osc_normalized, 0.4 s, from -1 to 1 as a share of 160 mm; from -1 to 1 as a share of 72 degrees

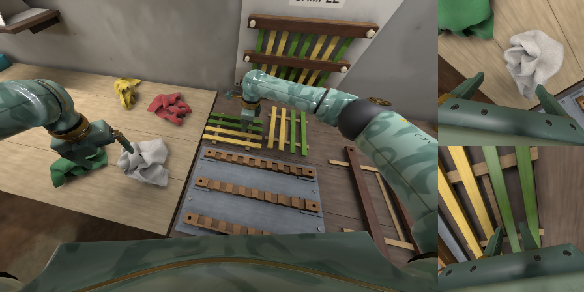R 570 -129 27, 1 0 -100, 97 -25 1, 35. L 376 323 128, 0 0 -100, 39 -92 0, 110. Base. Camera 152 -2 519, 54 -2 -84, -3 -100 0

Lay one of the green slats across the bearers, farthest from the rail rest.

[-0.001, 0.000, -0.027, 0.000, 0.000, 0.000, 0.36, 0.000, 0.000, 0.000, 0.000, 0.000, 0.000, -1.00, 0.000, 0.000, 0.000]
